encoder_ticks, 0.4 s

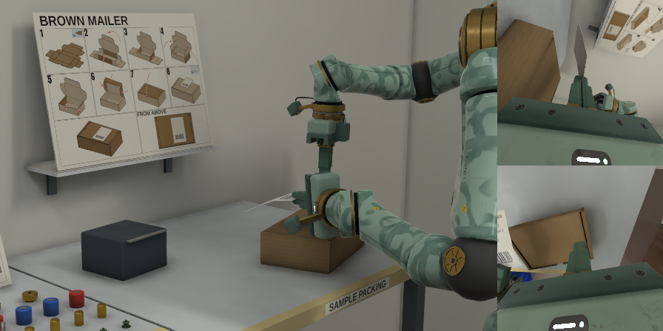R joints 70 35 -73 107 109 -118 109, 445 -137 945, 2 2 -100, -2 -100 -2, 0. L joints 0 25 -34 117 27 -14 91, 432 40 935, 74 -67 -9, 11 -1 99, 0. Torso joints 358. Base. Camera -97 1425 1280, 41 -89 -19, -91 -42 1
2845,2442,1216,3264,3289,705,3283,0,2052,2338,1657,3376,2351,1894,3084,0,358,0,0,2048

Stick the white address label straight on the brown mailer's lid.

2845,2441,1216,3262,3288,705,3283,0,1904,2136,1630,3370,2197,1889,2984,0,358,0,0,2048
